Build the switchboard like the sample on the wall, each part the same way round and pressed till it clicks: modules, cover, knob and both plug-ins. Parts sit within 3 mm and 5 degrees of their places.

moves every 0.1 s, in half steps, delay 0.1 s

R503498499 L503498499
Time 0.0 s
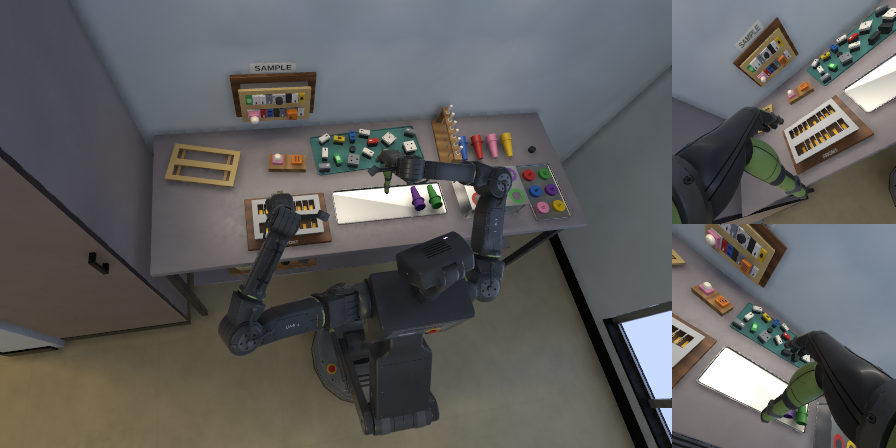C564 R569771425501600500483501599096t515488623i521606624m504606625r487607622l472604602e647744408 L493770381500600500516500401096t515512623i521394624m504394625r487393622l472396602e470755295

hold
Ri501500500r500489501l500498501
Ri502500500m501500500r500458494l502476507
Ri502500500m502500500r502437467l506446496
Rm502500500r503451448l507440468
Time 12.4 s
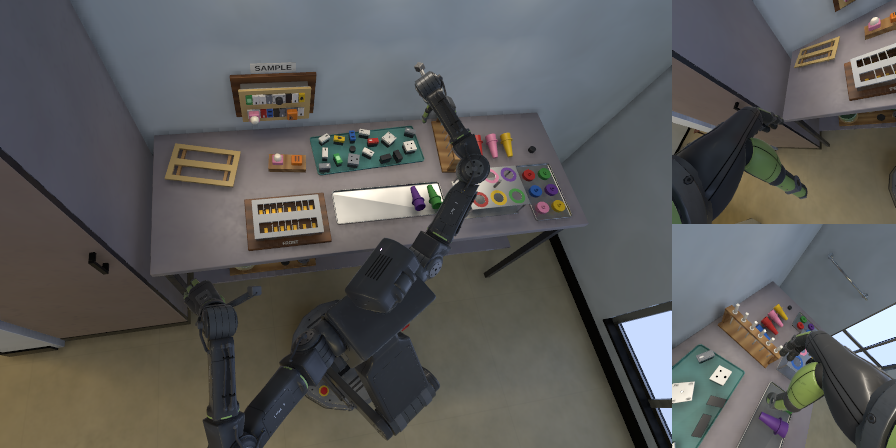C564 R618771488500600500596500527061t515509624i524585625m506585625r490540566l479539560e631742417 L448770317500600500563500422096t515512623i521394624m504394625r487393622l472396602e471755230

Rt500502500i500499500m500498500r500501500
R498498499t500510499i500495500m500494499r500500499
Rt500497500i500502500m500501500r500500501
R501496498i500502500m500501500l501500501
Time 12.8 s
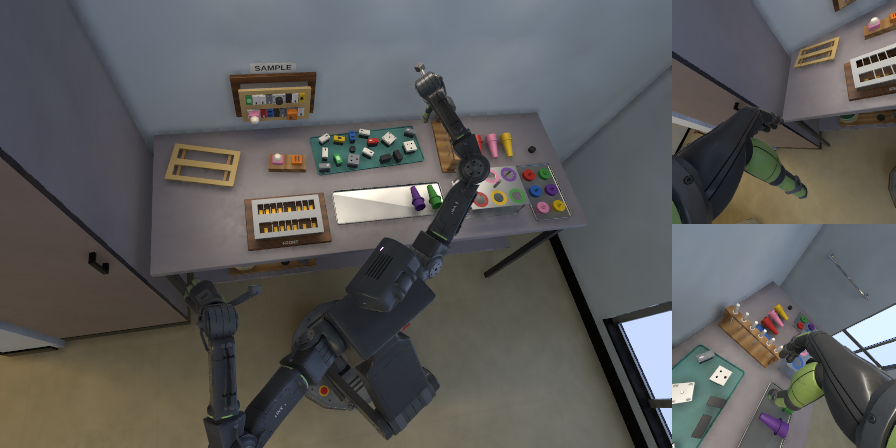C564 R619771488500600500596500527051t515515624i524581625m506581625r490540566l478539559e631742417 L449770317500600500563500422096t515512623i521394624m504394625r487393622l472396602e471755230

R507496499502500501500
R512494499501498503500
R517492498503498504500
R522488498502498505500
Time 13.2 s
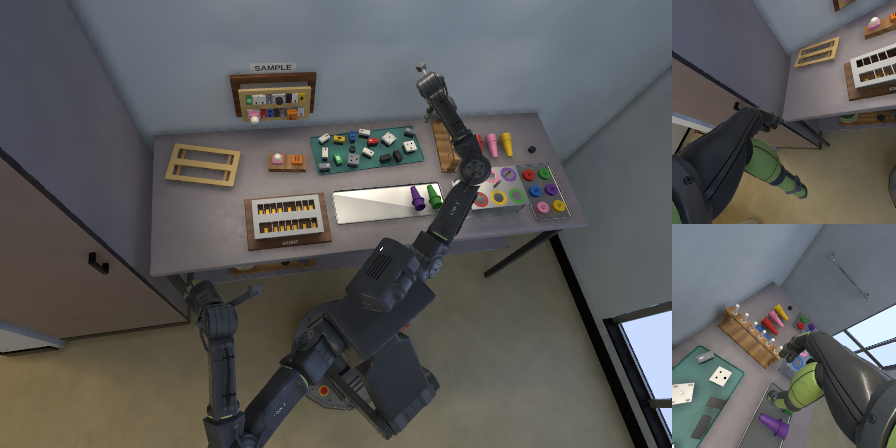C564 R620771488499600500596501528056t515512624i524582625m506582625r490540567l479539560e632743416 L449770317500600500563500422096t515512623i521394624m504394625r487393622l472396602e471755230

R524488497502498505500e514496487
R529486497502498505500e516496486
R534486495503498506500e523500485
R537486494503498508500e526502484
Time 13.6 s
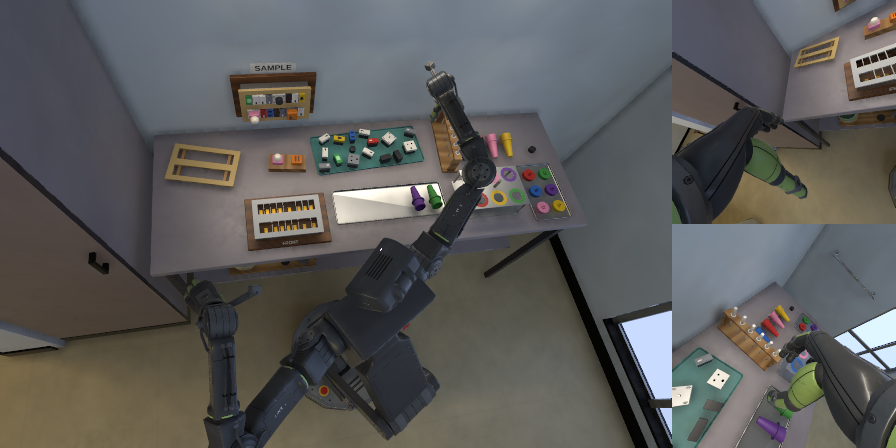C564 R625768487495600502595504529056t515511624i524582625m506582625r490540567l479539560e636742414 L449770317500600500563500422096t515512623i521394624m504394625r487393622l472396602e471755230

R539488493502496510500e529504483
R544488494503496511500e532506481
R547492493503496511500e534510477
R549492492503494511500e533512479
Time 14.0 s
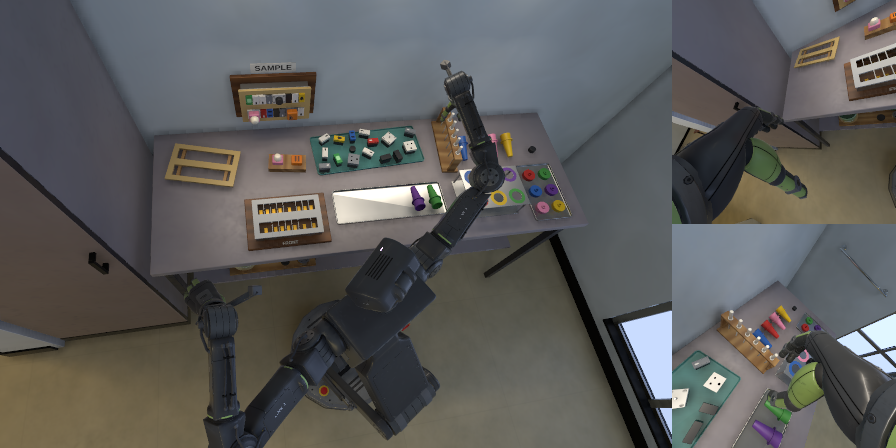C564 R634766486488599503594511532056t515511624i524582625m506582625r490540567l479539560e642743410 L449770317500600500563500422096t515512623i521394624m504394625r487393622l472396602e471755230

R549496492505492512500e537516481
R549498492505492512500e538520479
R549504492504490513500e537522481
R549506492506490514500e537526481
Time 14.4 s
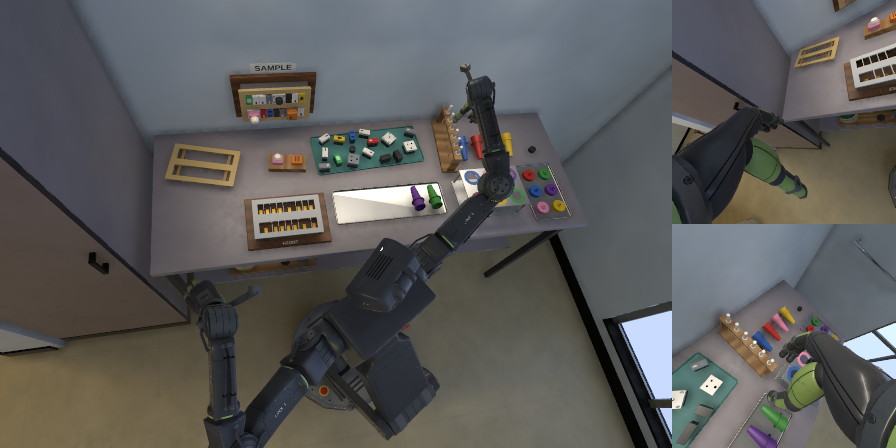C564 R644765485478597506591518537056t515511624i524582625m506582625r490540567l479539560e650747406 L449770317500600500563500422096t515512623i521394624m504394625r487393622l472396602e471755230

R546510494506488514500e534530482
R542516497507486513500e533532484
R538520497509486514500e534536486
R531522500508484515500e529540488
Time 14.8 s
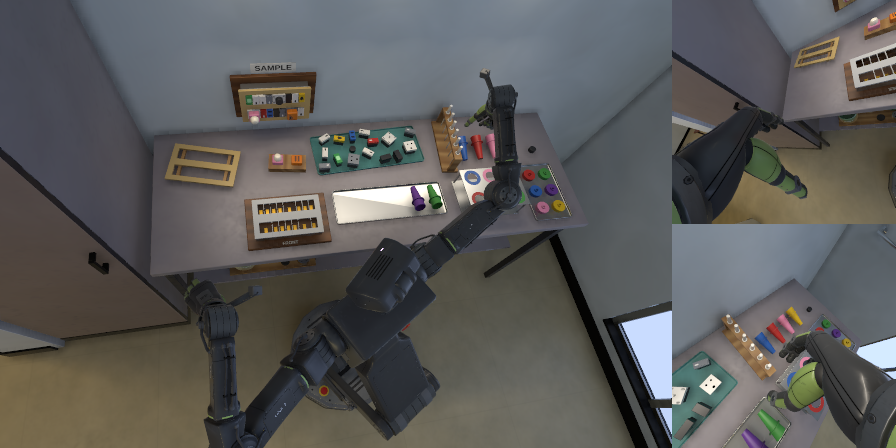C564 R653767483468594507586525545056t515511624i524582625m506582625r490540567l479539560e658753402 L449770317500600500563500422096t515512623i521394624m504394625r487393622l472396602e471755230

R527524505509482514500e524540492
R521526507511480514500e522544496
R512526511511478513500e517546498
R503526515512478511500e512546502
